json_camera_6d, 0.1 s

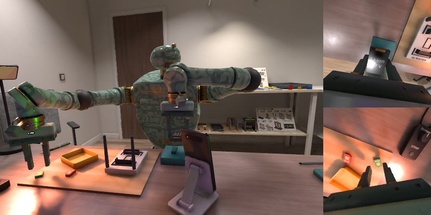R -383 175 547, 4 98 18, -92 10 -38, 33. L 58 99 629, 3 98 18, -98 0 19, 49. Base. Camera 301, -4 -98 -17
{"right": {"position": [-0.383, 0.175, 0.547], "rotation": [0.392, 0.156, -0.907, -0.919, 0.104, -0.380], "gripper": 0.033}, "left": {"position": [0.058, 0.099, 0.629], "rotation": [-0.189, 0.179, -0.966, -0.981, 0.000, 0.192], "gripper": 0.049}, "base": [0.000, 0.000, 0.000]}

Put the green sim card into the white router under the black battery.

{"right": {"position": [-0.386, 0.176, 0.547], "rotation": [0.407, 0.155, -0.900, -0.913, 0.098, -0.396], "gripper": 0.033}, "left": {"position": [0.059, 0.099, 0.629], "rotation": [-0.188, 0.180, -0.966, -0.981, 0.000, 0.192], "gripper": 0.035}, "base": [0.000, 0.000, 0.000]}
